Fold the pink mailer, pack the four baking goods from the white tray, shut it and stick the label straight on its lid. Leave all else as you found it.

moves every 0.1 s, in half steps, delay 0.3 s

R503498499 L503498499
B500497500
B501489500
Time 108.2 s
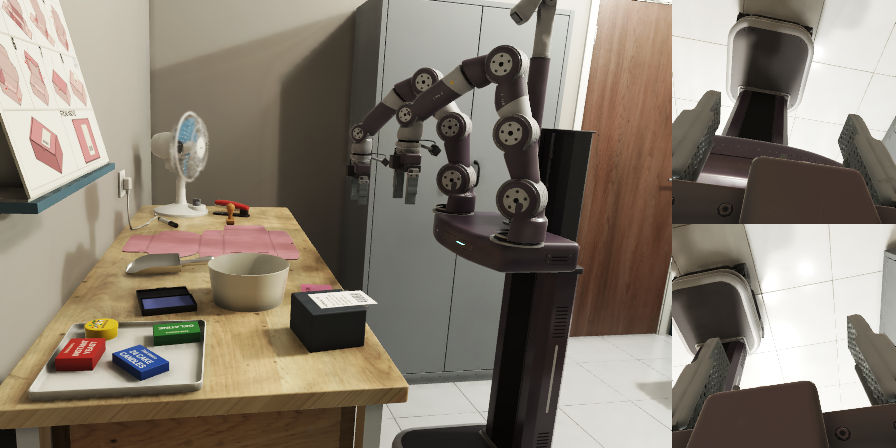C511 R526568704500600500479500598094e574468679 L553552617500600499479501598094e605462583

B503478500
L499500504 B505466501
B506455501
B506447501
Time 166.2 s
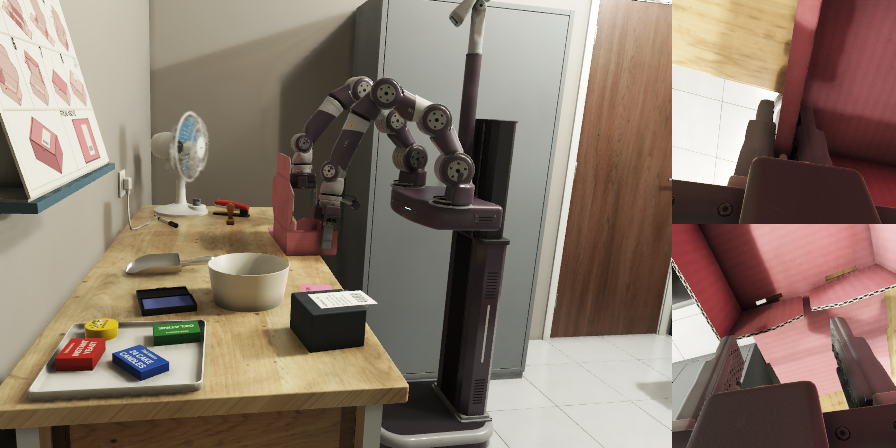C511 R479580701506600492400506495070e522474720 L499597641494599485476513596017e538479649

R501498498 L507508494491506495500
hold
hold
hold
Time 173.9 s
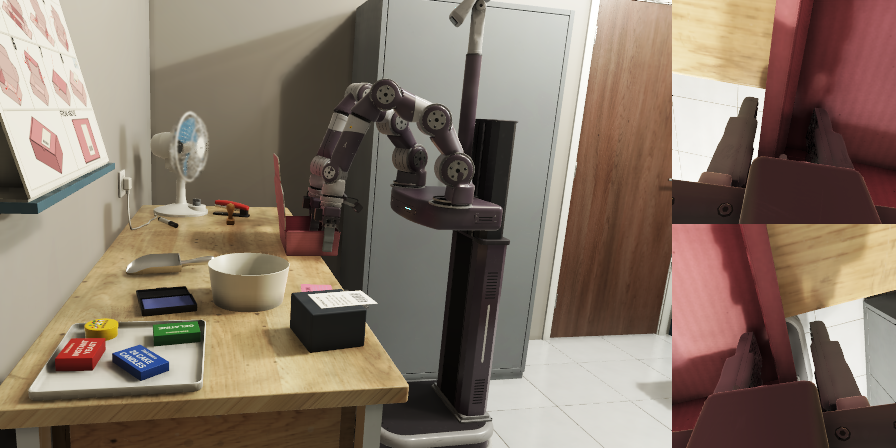C511 R486596697489598514482484597040e523480708 L500598640494598482485517597040e538480650

R505474498486502497500 L503474503516496504500
R498458493482502497500 L490456503518496505500
R485442490487500501500 L475442503511498504500
R473434487497500501500 L461434502501498503500
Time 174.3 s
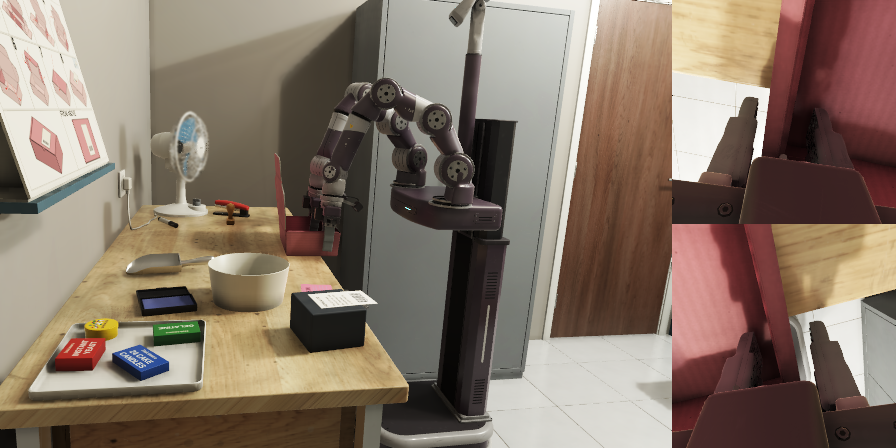C511 R487594696490599511482488598040e524478710 L500596640493599487484512598040e539478648

R464430486505500504500 L451432499494498500500
R470446489507500503500 L458446499494500500500
R485472494 L479474498496500500500
hold
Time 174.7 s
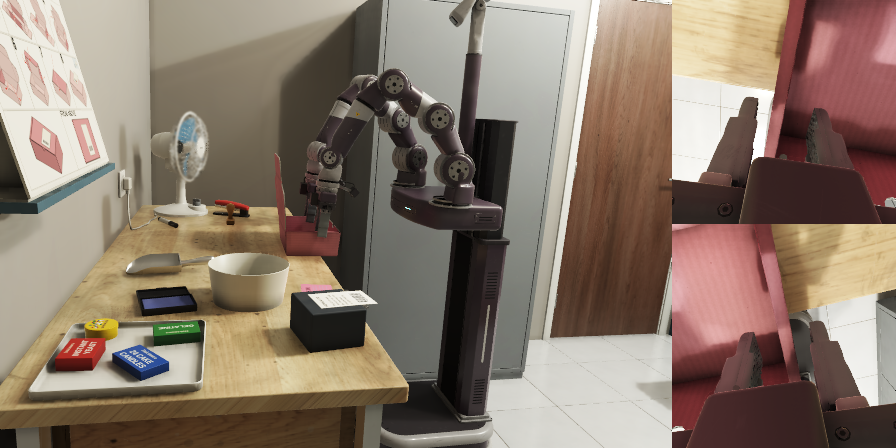C511 R482581694488599506482492598040e528472713 L493583641492599490482509598040e543472647

hold
L504498501
R502498501
R502498501500500500460 L502498501500500500460
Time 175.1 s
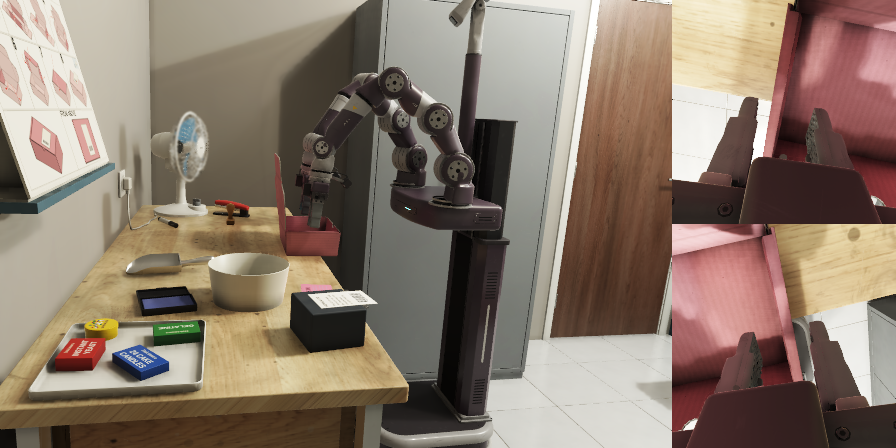C511 R480578693488599508482489598040e528471713 L490580640492599488482511598040e543471648

R497498497 L500500496
R496500494 L499500491
R496502494500498500500 L501500492
R501504498 L501502496
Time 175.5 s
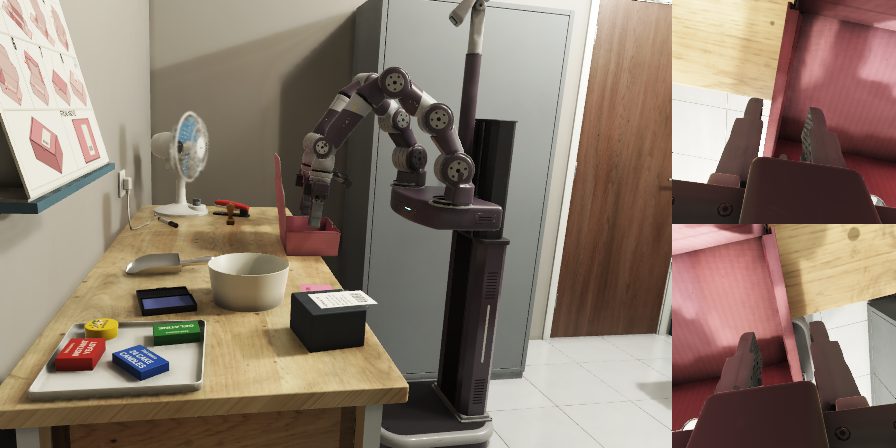C511 R480578693488599508482489598011e528472713 L490579640492599488482511598002e543471648

R502508501 L502508501
R504510501 L501512503
R502512501 L502512501
R502512501 L502512501
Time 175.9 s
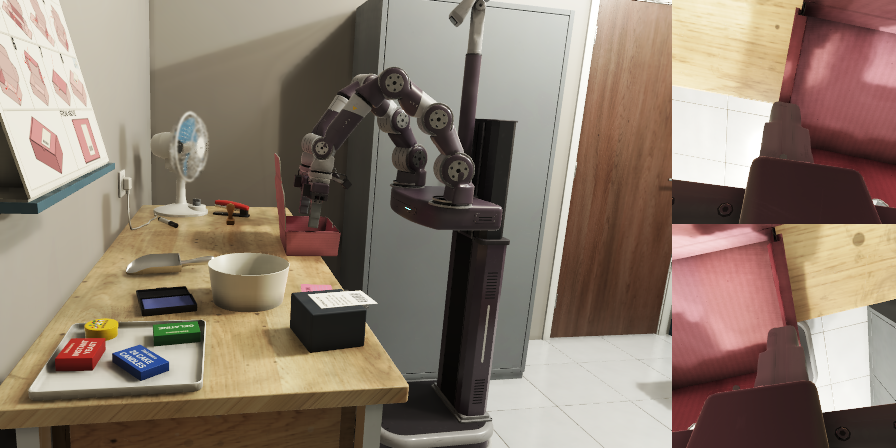C511 R479578692488599508481489598000e528472713 L490580639492599488482511598000e543472647

hold
R502502501
hold
hold
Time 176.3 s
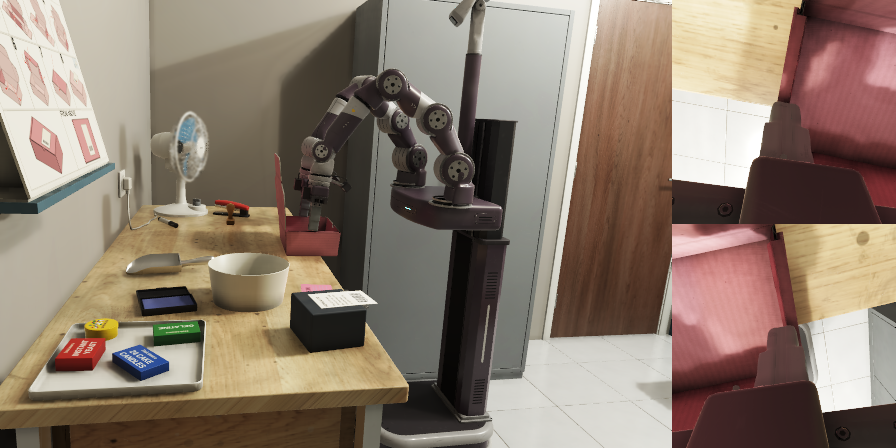C511 R479581692488599508481489598000e526474712 L490582639492599488482511598000e542473647

R502506501 L502510501
R502512501 L502516501
R502516501 L502520501
R502520501 L503522499
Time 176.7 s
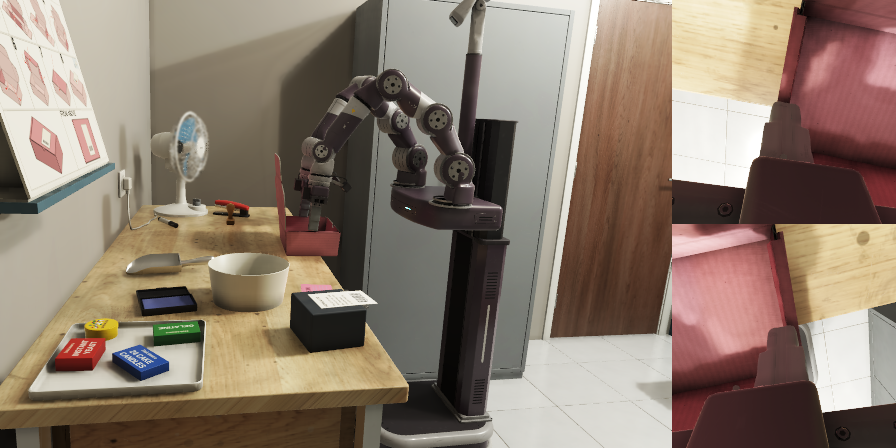C511 R479581692488599508481489598000e526474712 L490582639492599488482511598000e542473647

R502520501 L503524499
R502520501
hold
R501520503
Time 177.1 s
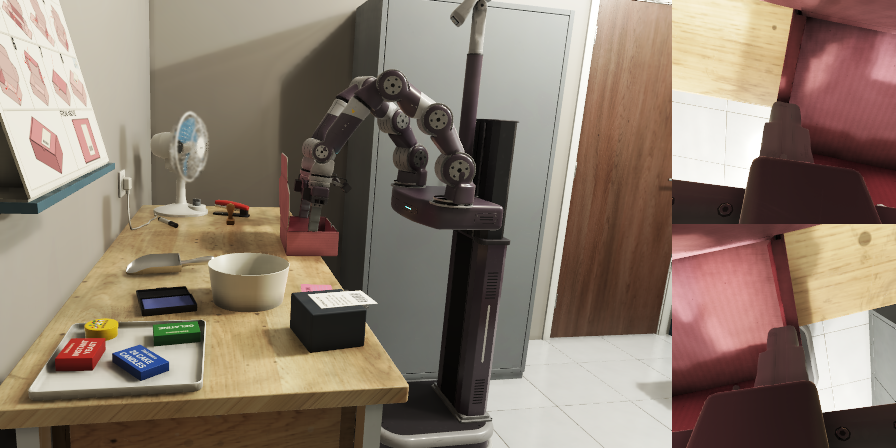C511 R479582692487599508481489598000e526475711 L490583639491599488482511598000e541474647

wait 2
R502508501 L503508499
R503494499500500500500 L503492499
R501482496 L503476499
R503472497 L504462500499500502500
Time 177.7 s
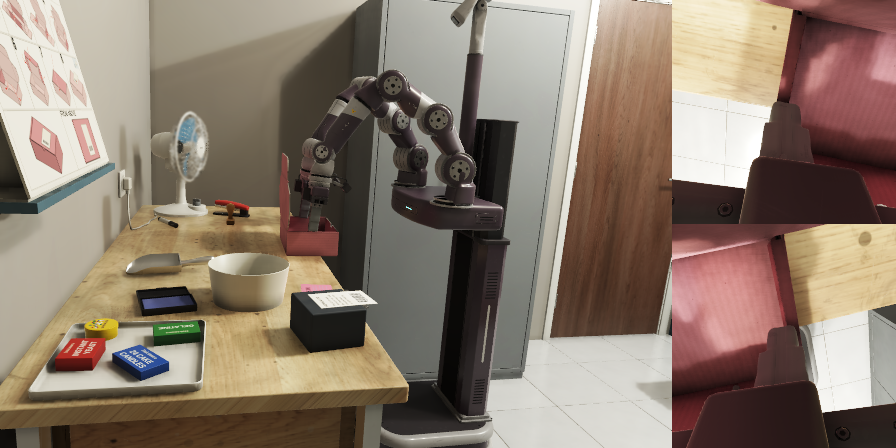C511 R479582692487599509481489598000e525475711 L490583639491599487482511598000e541474647

R504476500 L506470500
hold
hold
hold
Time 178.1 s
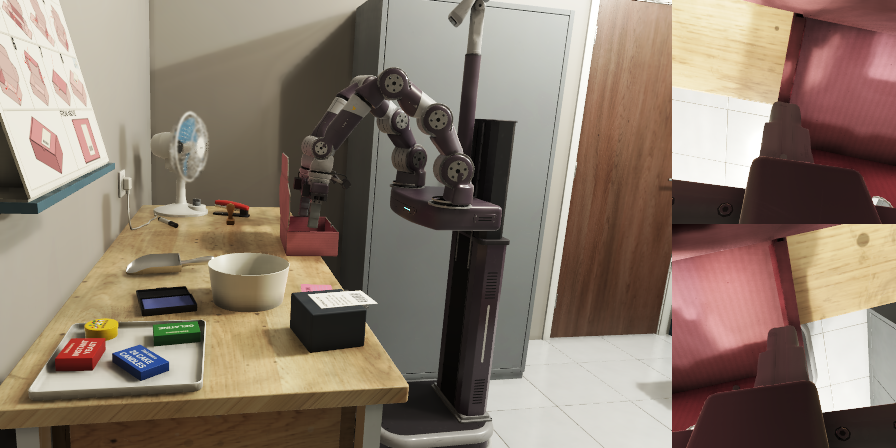C511 R479579691488599509481489598000e528473712 L490579639492599488482511598000e544471647

hold
hold
hold
R504500501 L504498501
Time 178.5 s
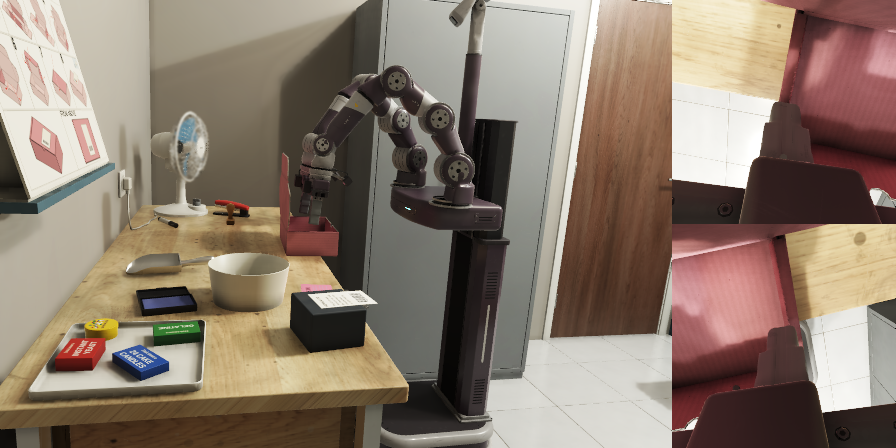C511 R479578691487599509481489598000e528472712 L490577639491599487482511598000e545470647

R504500501
hold
hold
R496498505494500498536 L518490470508500495500
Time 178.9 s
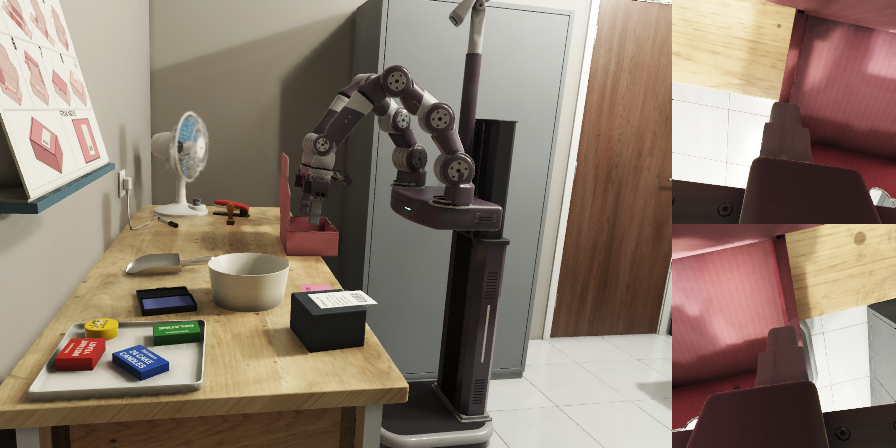C511 R479578692487599509481489598000e528472712 L490577639491599487482511598000e545470647

R489496506489500494500 L534480438518498487500
R486496508486502492500 L543472422519498488500
R487502506486502492500 L544468425514498490500
R493522506 L547460428
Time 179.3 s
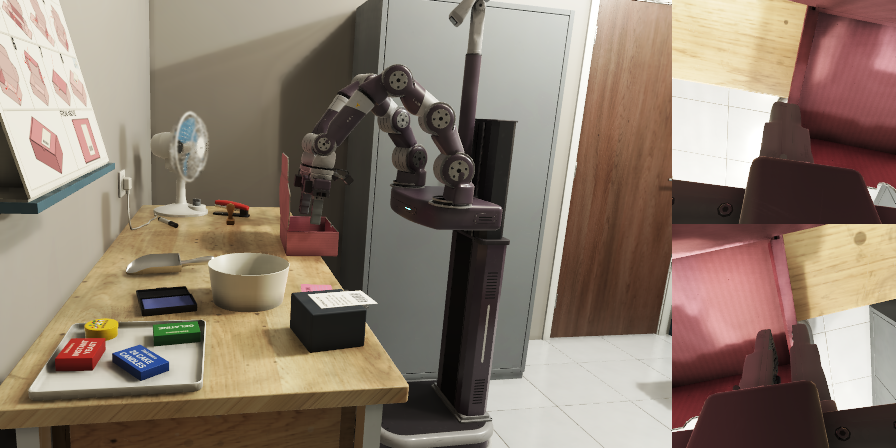C511 R479578692489599506481492598030e528472713 L492576635494599491482508598000e545470646

R499544504 L544456435
R504558501 L530470460
R502560501
R501560503 L503498499
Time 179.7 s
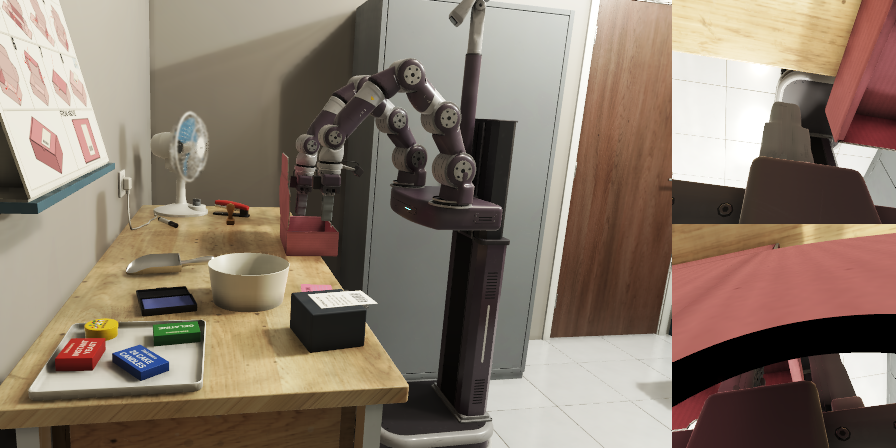C511 R476582693493600499482500598036e523475715 L502568618499600500481500598000e553465635

R501556503
R502534501 L502498501500500500500
L504498501
R502498501
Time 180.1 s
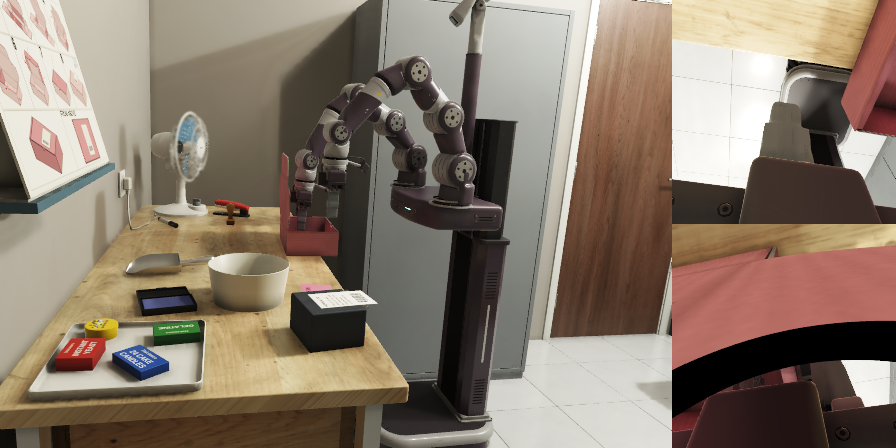C511 R476595693493600499482500598036e518482713 L503567616500600500481500598000e555464634

hold
hold
hold
L499500502
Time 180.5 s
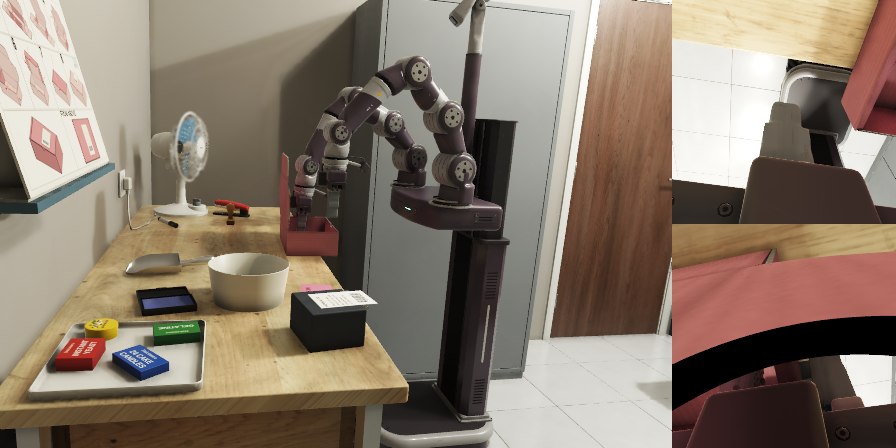C511 R476597693493600499482500598036e517483712 L504567616500600500481500598000e555464634

R499498502
hold
hold
R502498501
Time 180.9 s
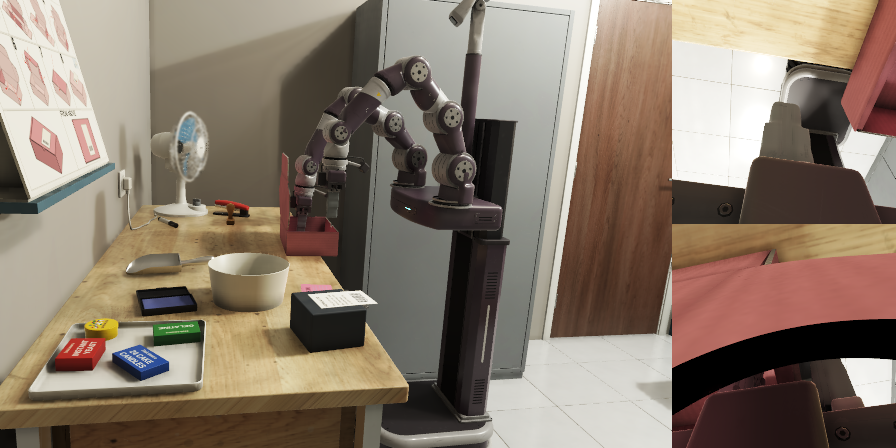C511 R476597693493600499482500598036e517483712 L503567616500600500481500598000e555465634

hold
R502498501500500500464
hold
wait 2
R503484514
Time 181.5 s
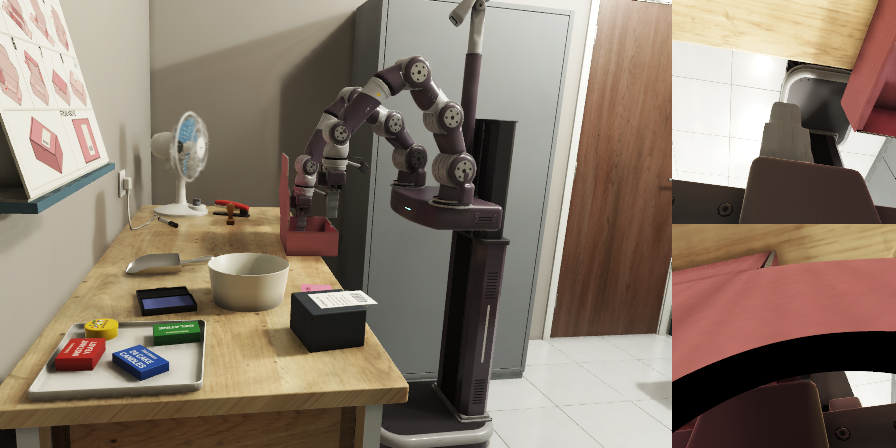C511 R476596693493600499482500598019e517483712 L503567616500600500481500598000e554465634

R504460534
R504452562500498500500
R507470588
R508490604
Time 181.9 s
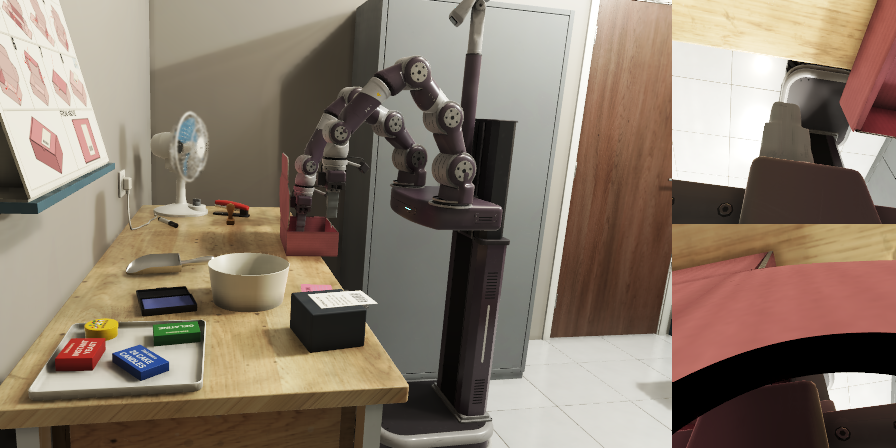C511 R476596694493600499482500598013e517483713 L503567616500600500481500598000e554465634

R508496608500500500500
R507498610
R510498609500498500500
R510498609
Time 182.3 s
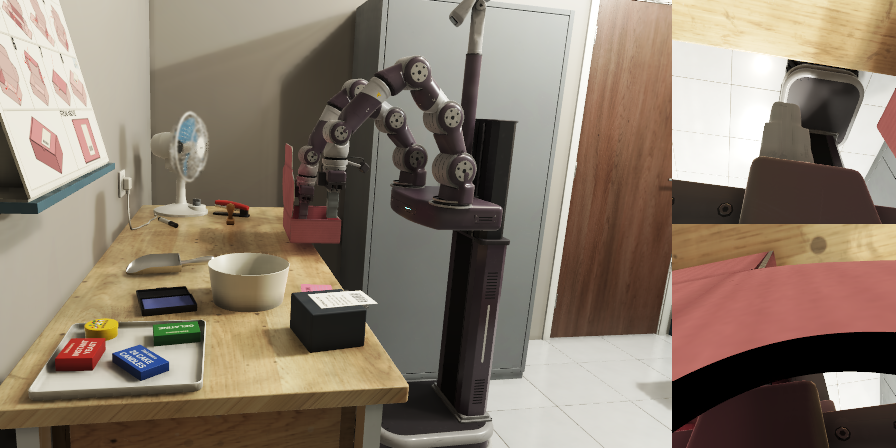C511 R477589713493600498480500598013e520475727 L503567616500600500481500598000e554465634

R510496609
R507496610
R507498610
R508498608503498499500
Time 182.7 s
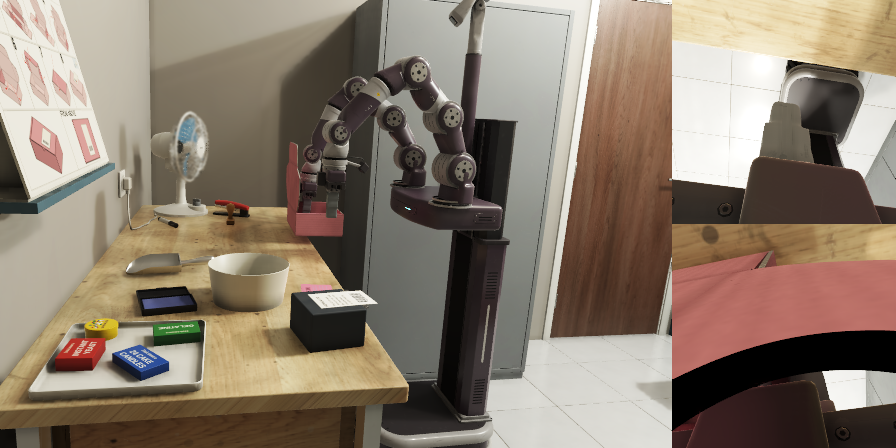C511 R479589735493600498479501598013e520473740 L503567616500600500481500598000e554465634

R510498609
R508498585
R504498544
R502498511500500500500
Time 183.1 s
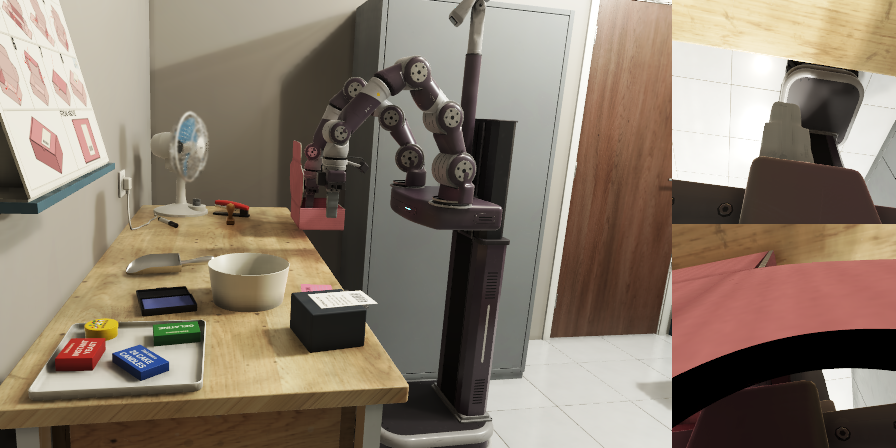C511 R480589755493600498478500598013e521473750 L503567616500600500481500598000e554465634

hold
hold
hold
hold
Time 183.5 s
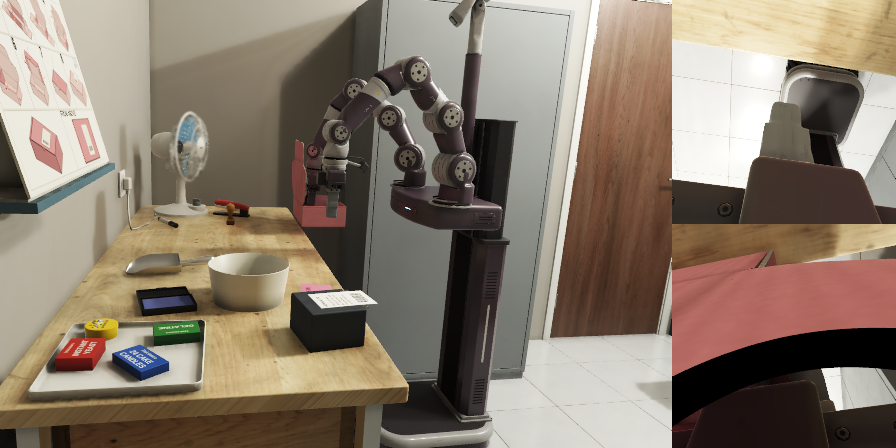C511 R481589766493600499478500598013e521474756 L503567616500600500481500598000e554465634

hold
R503498497
hold
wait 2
B501502500
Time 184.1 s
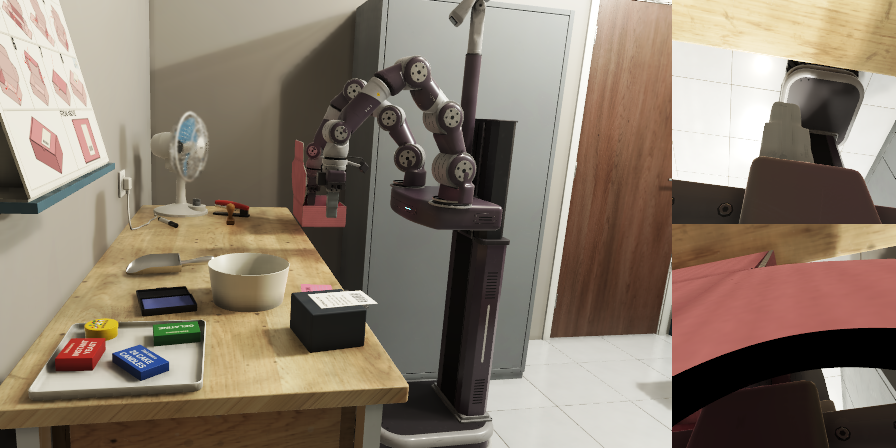C511 R481589766493600499478500598013e521474756 L503567616500600500481500598000e554465634

B503506500
B507513500
R501496496 B510520500
B514527500
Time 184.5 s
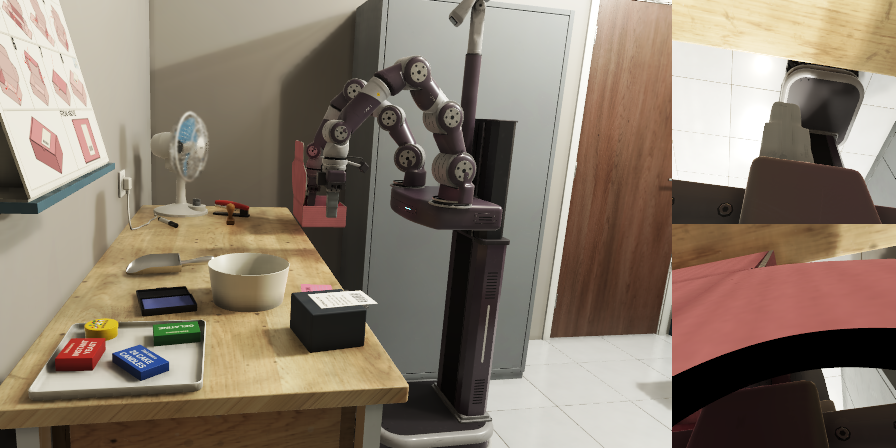C511 R481589765493600498478500598013e521474755 L503567615500600499481500598000e554465633

B517534500
B521540499
B524545499
B526549500
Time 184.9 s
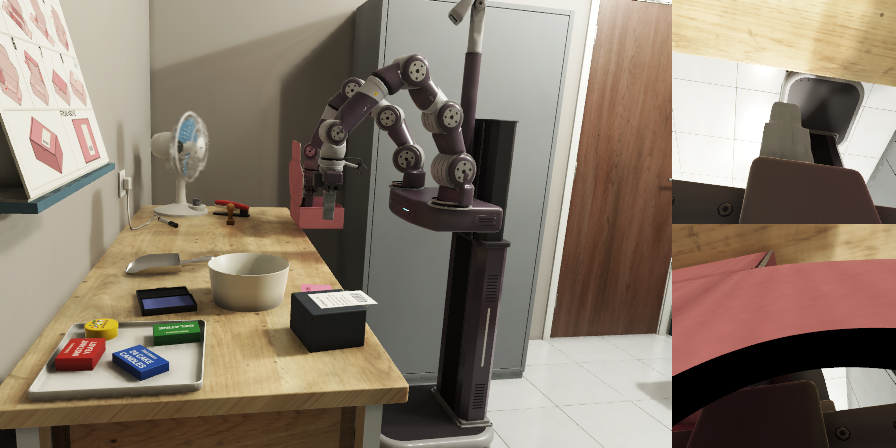C511 R478589753493600498478500598013e518474743 L500567604500600500481500598000e551465622

B528554500
B530559499
B532562499
B533564500
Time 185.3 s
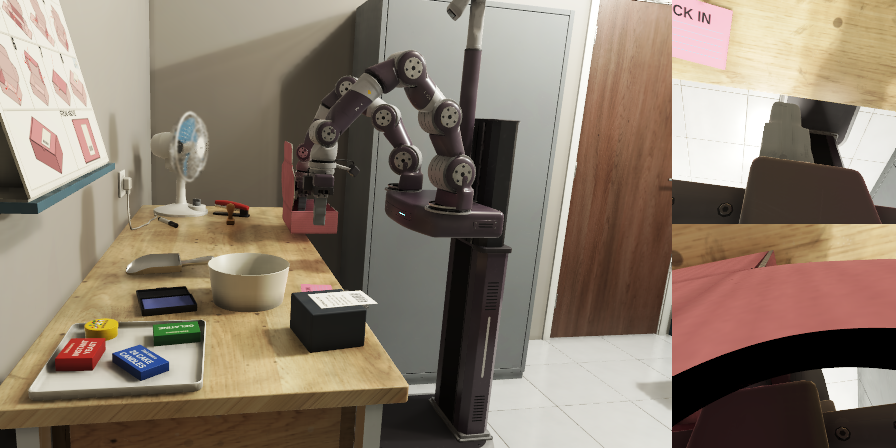C511 R472589732493600498478500598013e512474722 L494567582500600500481500598000e545465600

B534566500
B534566499
B535566499
B534565500
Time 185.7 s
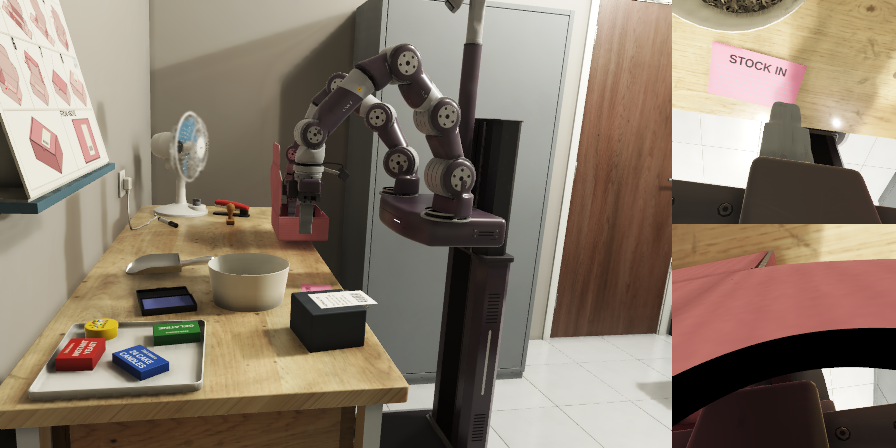C511 R465589703493600499478500598013e505474693 L486567553500600500481500598000e538465571

B534565500
B533563499
B531560499
B529556500
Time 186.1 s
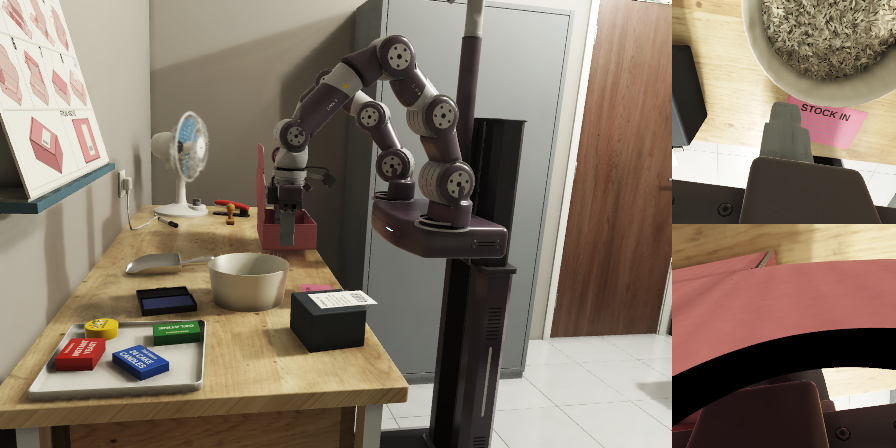C511 R457589673493600499478500598013e497474663 L478567523500600500482500598000e530465541

B527552500
B524547499
B521541499
B519536500
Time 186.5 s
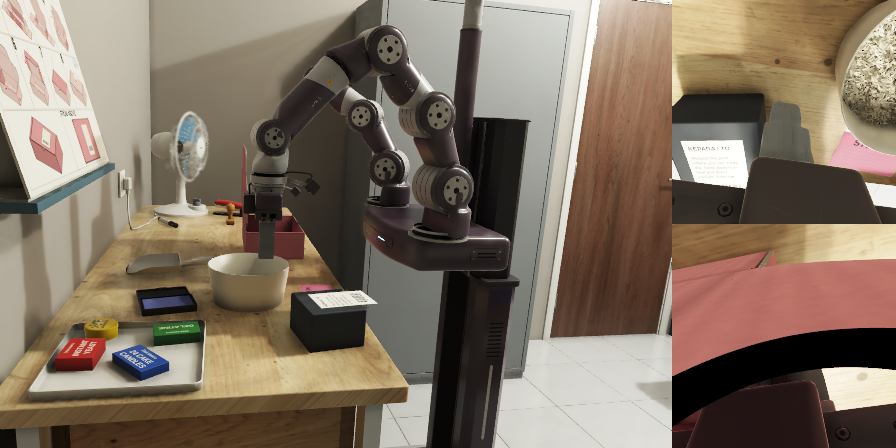C511 R450589647493600499479500598013e490474637 L471567497500600500482500598000e523465516

B516530500
B512523500
B508516500
B504509500
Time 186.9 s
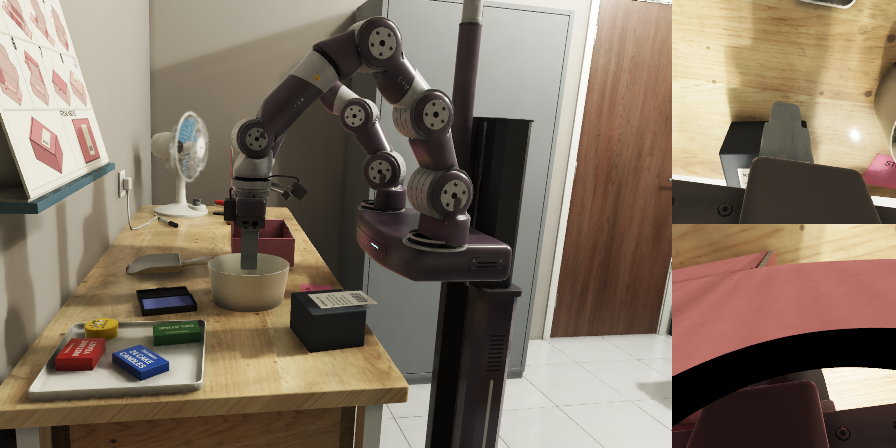C511 R446589630493600499479500598013e486474621 L466567480500600500482500598000e518465499

hold
hold
hold
hold
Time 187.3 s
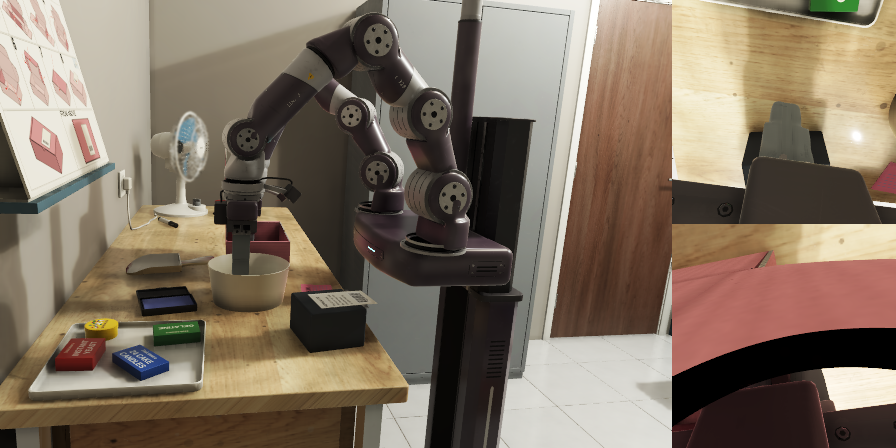C511 R444589625493600499479500598013e485474616 L465567475500600500482500598000e517464494

hold
hold
hold
hold
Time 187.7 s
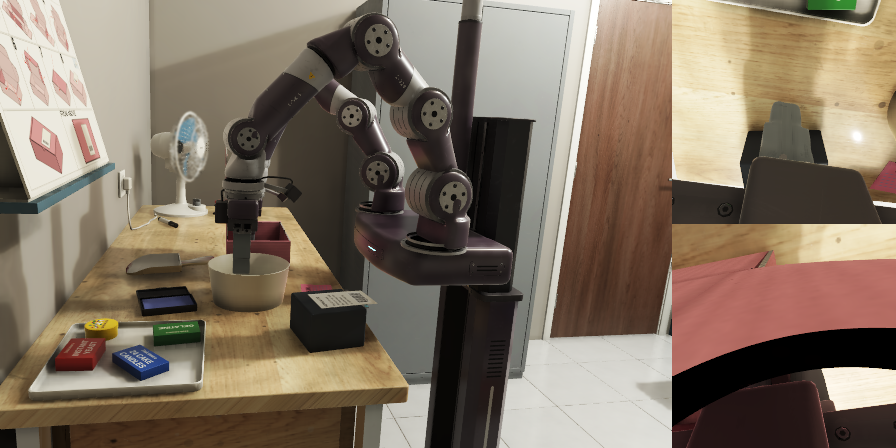C511 R444589626493600499479500598013e485474616 L465567476500600500482500598000e517465494

R502520494 L470514467502528507540
R501538487 L435530435503556514540
R499540487 L417542415502568516540
R501526492 L418540413502568518525
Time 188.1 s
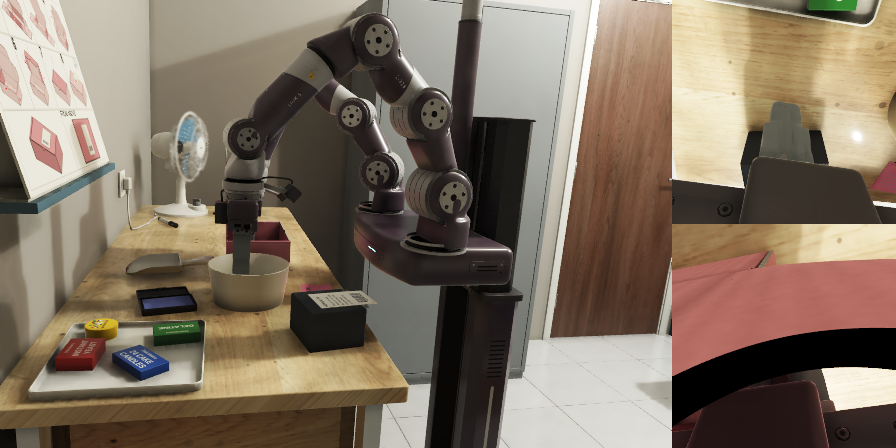C511 R444589626493600499479500598013e485474616 L465567476499600500484500599000e517465494

R503510497 L421538416502570518500
R506502500 L425540422502568518500
L432560436502556516500
L442574455501542513500
